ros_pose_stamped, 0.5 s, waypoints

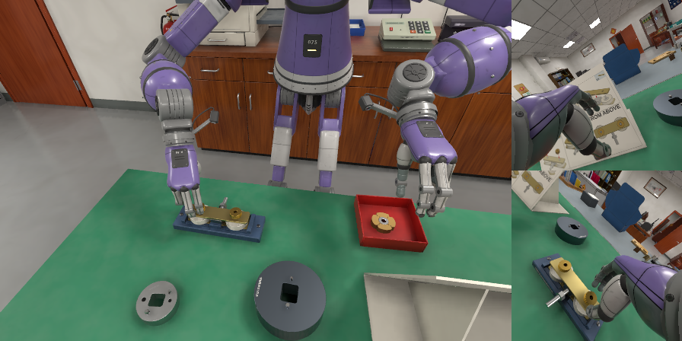R 524 -212 75, 0 -1 -100, 94 35 0, 35, tips 15 22 124, 24 72 125, 7 72 125, -10 40 66. L 530 218 172, 42 3 -91, -88 -22 -41, 66, tips 15 -6 124, 24 -87 126, 6 -87 125, -10 -40 66. Base. Camera 912 40 534, -74 -20 -65, -22 97 -5
right_pose: {position: {x: 0.5236, y: -0.2120, z: 0.0746}, orientation: {x: 0.568, y: 0.823, z: -0.003, w: 0.001}}
right_gripper: {position: 0.0354}
right_thumb: {thumb_x: 0.0147, thumb_y: 0.0217, thumb_z: 0.1239}
right_index: {index_x: 0.0235, index_y: 0.0721, index_z: 0.1250}
right_middle: {middle_x: 0.0065, middle_y: 0.0721, middle_z: 0.1251}
right_ring: {ring_x: -0.0101, ring_y: 0.0404, ring_z: 0.0657}
left_pose: {position: {x: 0.5299, y: 0.2175, z: 0.1722}, orientation: {x: -0.765, y: 0.608, z: -0.160, w: 0.144}}
left_gripper: {position: 0.0663}
left_thumb: {thumb_x: 0.0147, thumb_y: -0.0059, thumb_z: 0.1242}
left_index: {index_x: 0.0239, index_y: -0.0875, index_z: 0.1256}
left_middle: {middle_x: 0.0059, middle_y: -0.0870, middle_z: 0.1252}
left_ring: {ring_x: -0.0099, ring_y: -0.0401, ring_z: 0.0655}
base: {forward: 0.0000, left: 0.0000, turn_left: 0.000}

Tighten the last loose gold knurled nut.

right_pose: {position: {x: 0.5236, y: -0.2120, z: 0.0616}, orientation: {x: 0.569, y: 0.822, z: 0.000, w: 0.000}}
right_gripper: {position: 0.0363}
right_thumb: {thumb_x: 0.0147, thumb_y: 0.0219, thumb_z: 0.1240}
right_index: {index_x: 0.0235, index_y: 0.0708, index_z: 0.1255}
right_middle: {middle_x: 0.0065, middle_y: 0.0713, middle_z: 0.1251}
right_ring: {ring_x: -0.0101, ring_y: 0.0404, ring_z: 0.0658}
left_pose: {position: {x: 0.5296, y: 0.2176, z: 0.1720}, orientation: {x: -0.765, y: 0.607, z: -0.162, w: 0.142}}
left_gripper: {position: 0.0661}
left_thumb: {thumb_x: 0.0148, thumb_y: -0.0060, thumb_z: 0.1243}
left_index: {index_x: 0.0239, index_y: -0.0873, index_z: 0.1256}
left_middle: {middle_x: 0.0059, middle_y: -0.0864, middle_z: 0.1252}
left_ring: {ring_x: -0.0099, ring_y: -0.0403, ring_z: 0.0653}
base: {forward: -0.0004, left: 0.0001, turn_left: 0.000}
